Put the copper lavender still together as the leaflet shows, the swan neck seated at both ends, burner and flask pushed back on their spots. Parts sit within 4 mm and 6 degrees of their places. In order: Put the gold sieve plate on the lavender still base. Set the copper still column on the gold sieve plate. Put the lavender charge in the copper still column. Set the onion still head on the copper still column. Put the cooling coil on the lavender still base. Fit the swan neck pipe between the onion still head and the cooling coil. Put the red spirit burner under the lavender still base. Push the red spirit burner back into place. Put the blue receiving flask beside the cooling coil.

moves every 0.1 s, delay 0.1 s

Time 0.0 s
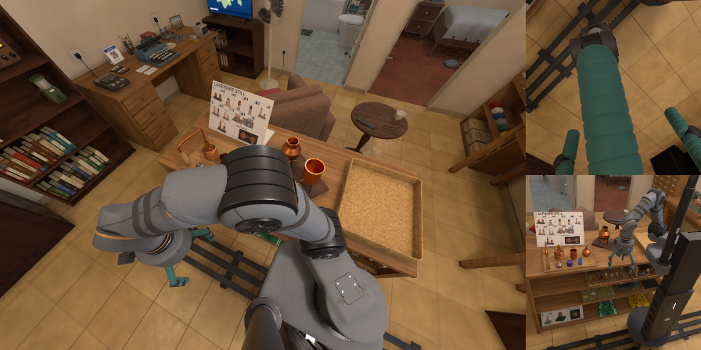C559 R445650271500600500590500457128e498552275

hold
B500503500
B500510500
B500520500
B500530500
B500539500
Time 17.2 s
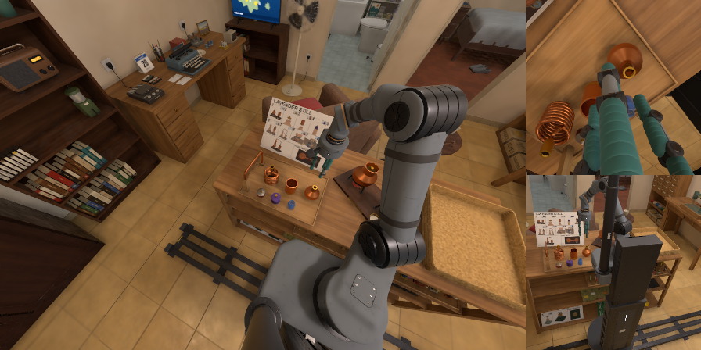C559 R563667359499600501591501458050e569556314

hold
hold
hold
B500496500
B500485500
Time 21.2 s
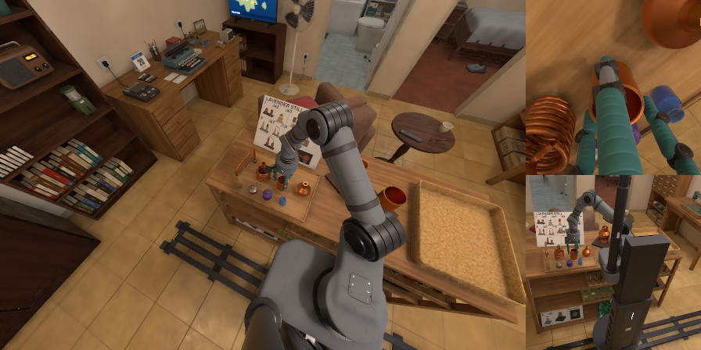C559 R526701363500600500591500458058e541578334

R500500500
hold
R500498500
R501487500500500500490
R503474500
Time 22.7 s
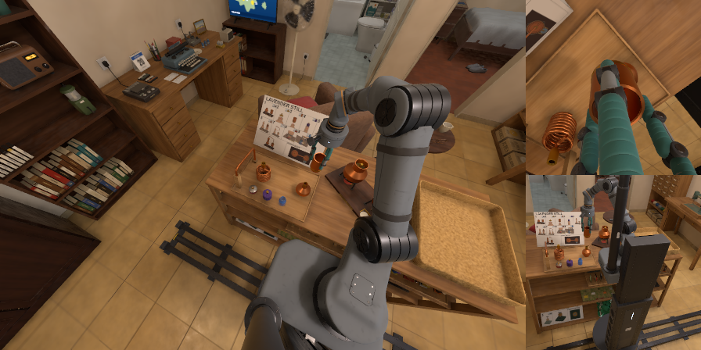C559 R567661369499600500590501457057e569558319

R560481506
R561484504
R562487503
R562490502
R557495501
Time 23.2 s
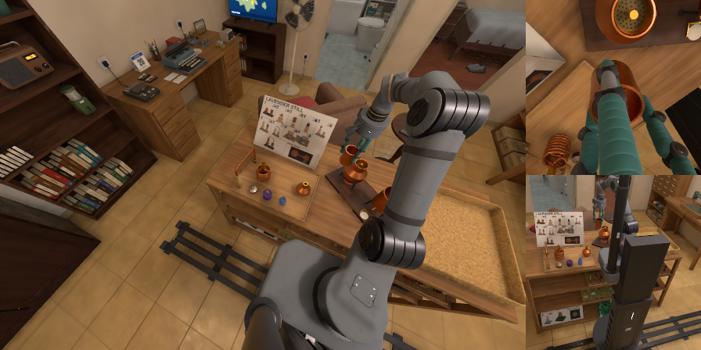C559 R603652371499600500590501457057e589560317

R549500500
R533506500
R518509500
R506506500
hold
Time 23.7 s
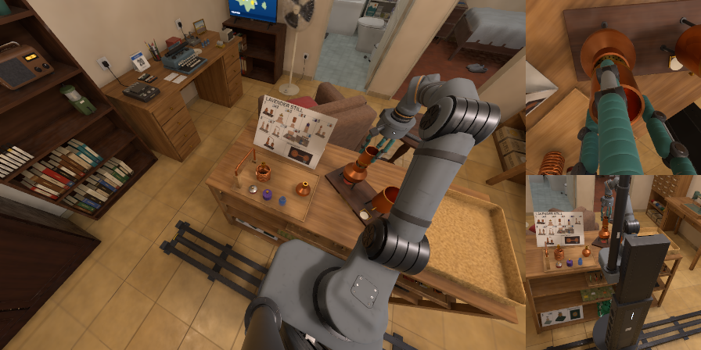C559 R618654371499600500590501457057e597565319

hold
hold
hold
R500501500
R500503501
R500504501
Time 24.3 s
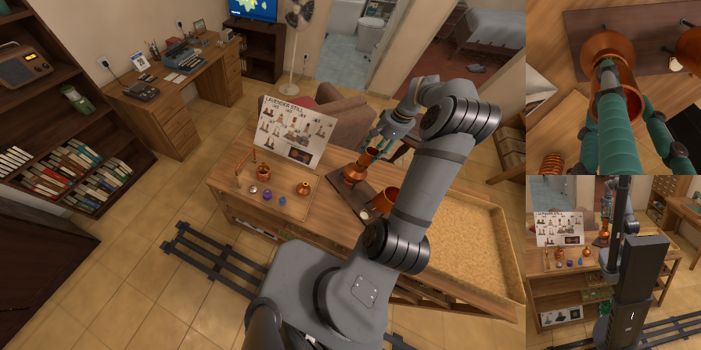C559 R618655371500600500590500457057e598565319

R500505501
R500505500
R500504500
R500504500
R500504500
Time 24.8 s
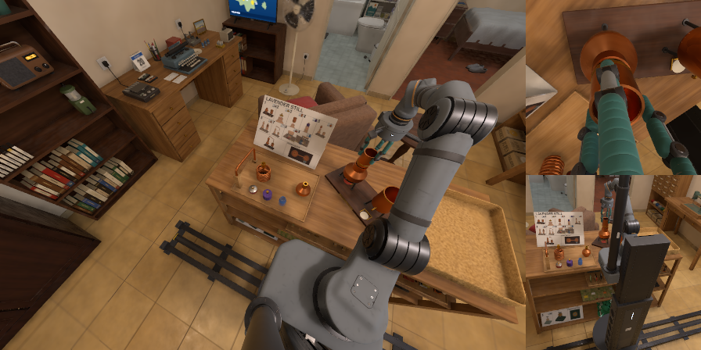C559 R618657372500600500590500457057e598566320

R500505500
R500505500
R500505500
R500504500
R500504500
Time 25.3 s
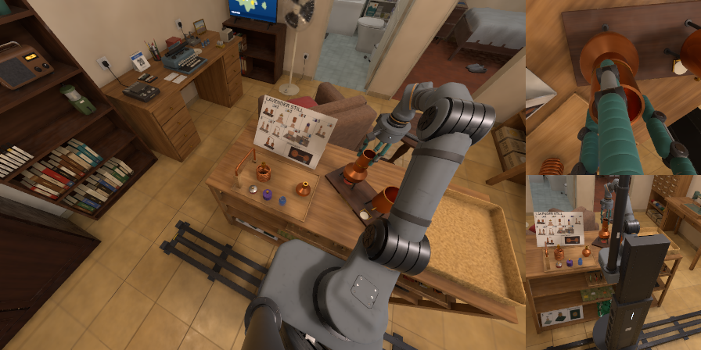C559 R618660372500600500590500457057e598567320

R500505500
R500504500
R500500500
hold
hold
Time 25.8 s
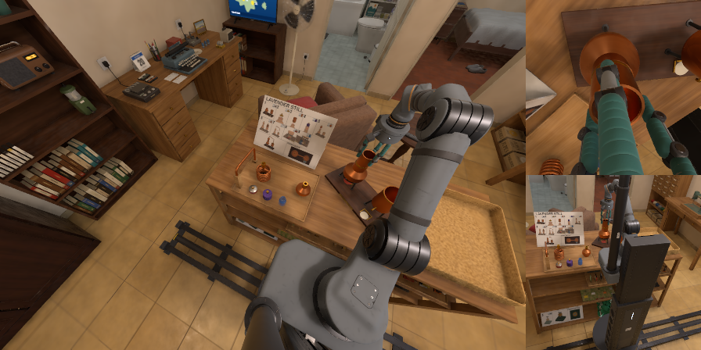C559 R619661372500600500590500457057e598567320

hold
hold
hold
R500500500500500500513
hold
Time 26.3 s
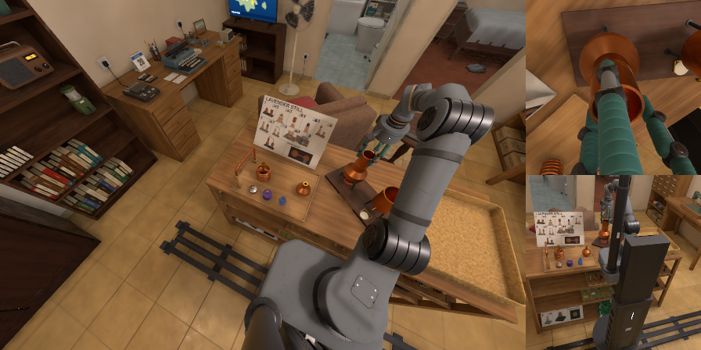C559 R618661372500600500590500457058e598567320

hold
hold
hold
hold
R500495500
R500484500
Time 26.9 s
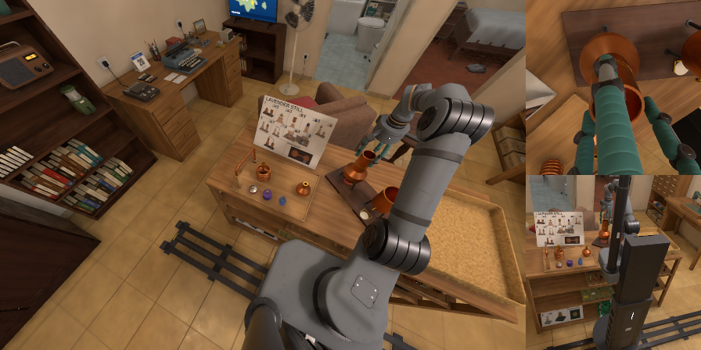C559 R618661372500600500590500457070e598567320

R499473500
R495466499
R485468498
R470480496
R454494494499500500494
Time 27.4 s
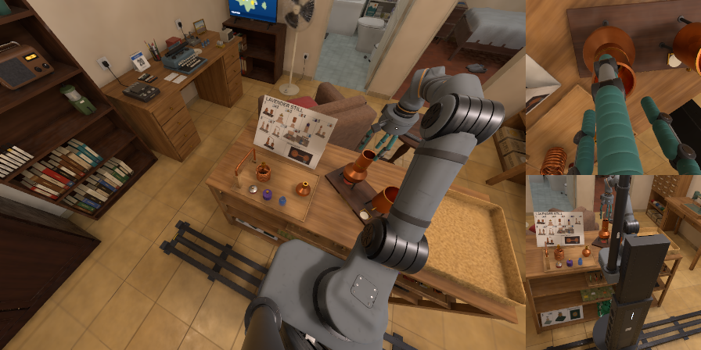C559 R616647371500600501590501457070e595562317

R444507492
R439516491500500500491
R440521491
R440524491499500501493
R441526490
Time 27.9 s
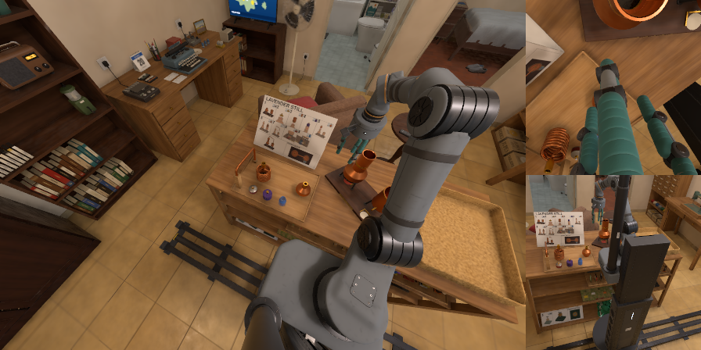C559 R587651367500600501590500457059e580555313

R441528490500500501493
R442528489
R441528489500500500494
R443528489
R442530488500499501493
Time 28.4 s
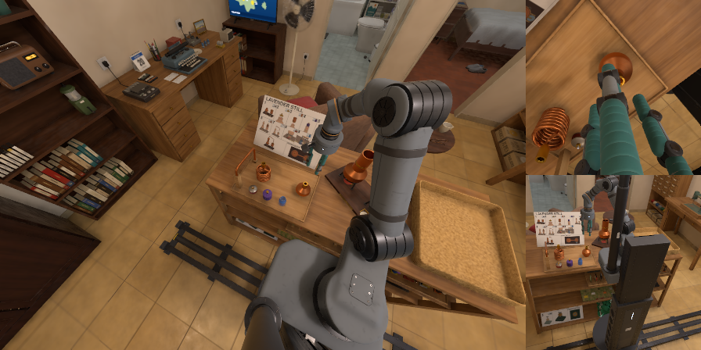C559 R553668361501600500590499457044e559556318

R443530487
R444529487500500501500
R444529487
R446530487
R450529487
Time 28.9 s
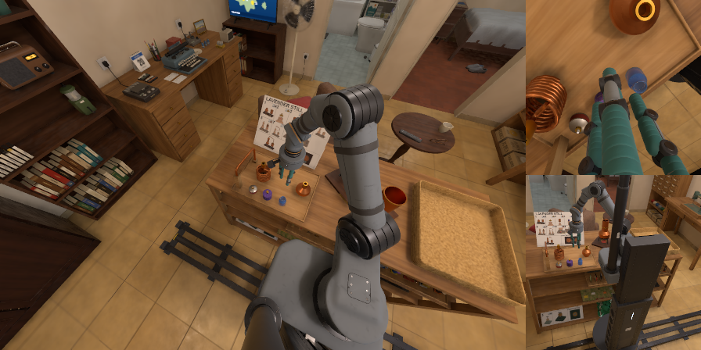C559 R523684355501600500590499457038e537564324

R459525489
R473519493
R485513496
hold
R499501500
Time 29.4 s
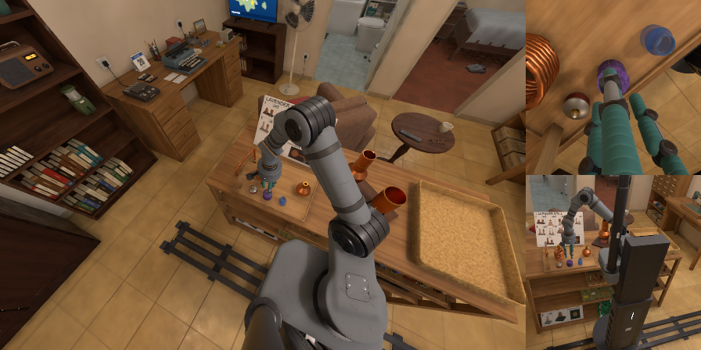C559 R507695350500600500590500457038e525571326

hold
hold
R500509498e500507501
R499517497e498514503
R499517498e495513505
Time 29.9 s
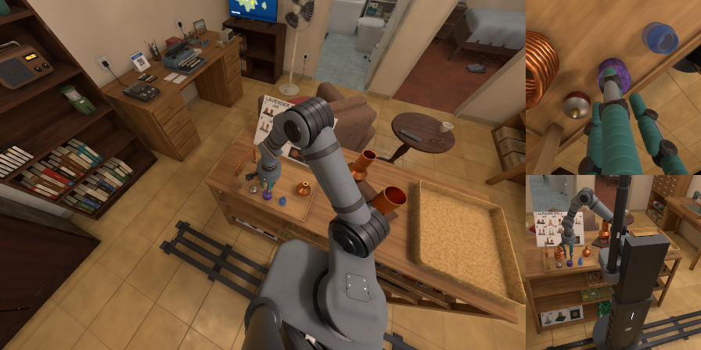C559 R507697350500600500590500457038e524573327

R500512499500500500470
R500507499
R500503500
hold
hold
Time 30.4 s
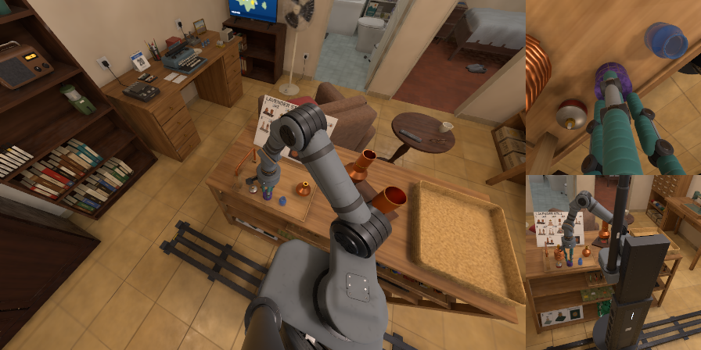C559 R506702350500600500590500457023e523576328

R500501500
hold
hold
hold
R502488500
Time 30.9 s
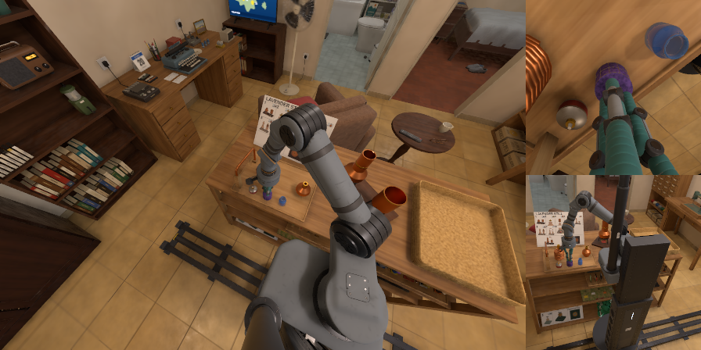C559 R506702350500600500590500457013e523576328

R505474501
R516461503
R528456506
R539455508
R545458508
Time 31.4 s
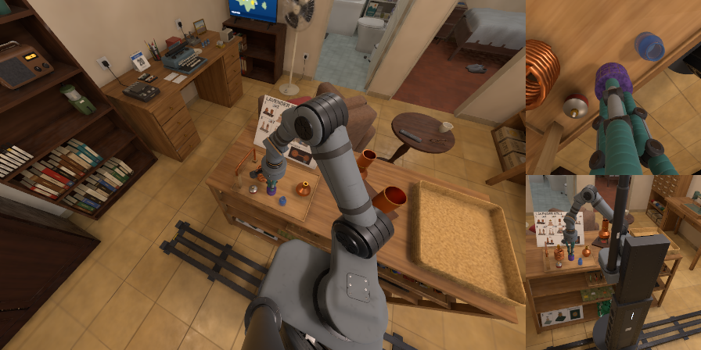C559 R515685351499600501590501457013e536562321

R548460509
R550461509
R552463510
R553465510
R553468510
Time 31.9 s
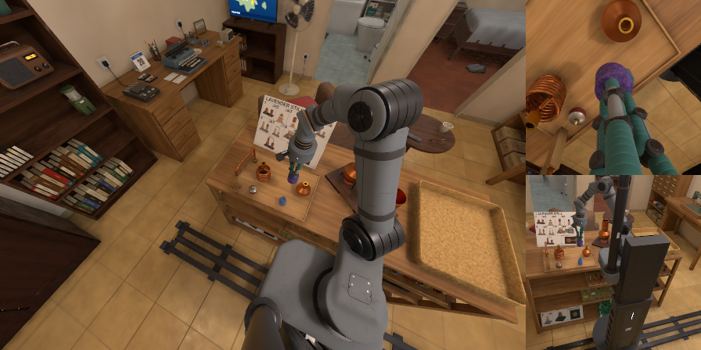C559 R538666355499600500590501457013e554553313

R554469511
R555470511
R556471511
R557473512
R558475512
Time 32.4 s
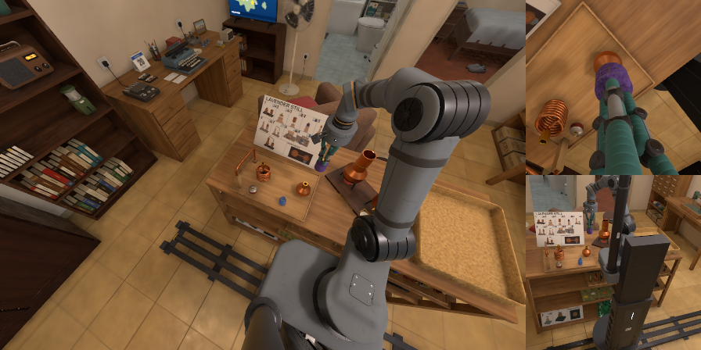C559 R567649360499600500590501457013e570550307

R558477513
R559479513
R560483513
R561486514
R555494514
